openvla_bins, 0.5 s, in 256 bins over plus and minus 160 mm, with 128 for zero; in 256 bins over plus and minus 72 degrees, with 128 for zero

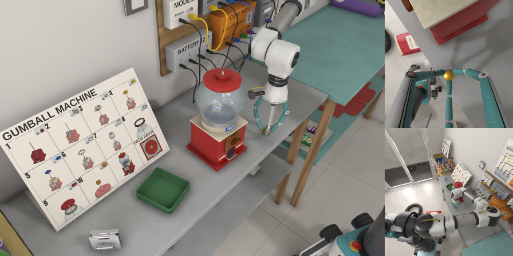R 255 9 1114, -1 73 68, 24 -66 71, 23, tips 0 -17 198, 16 9 199, -15 10 199. Base. Camera 802, 0 -74 -68

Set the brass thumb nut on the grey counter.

128 132 132 128 128 128 12 128 128 128 127 129 128 127 127 128 128 128 128
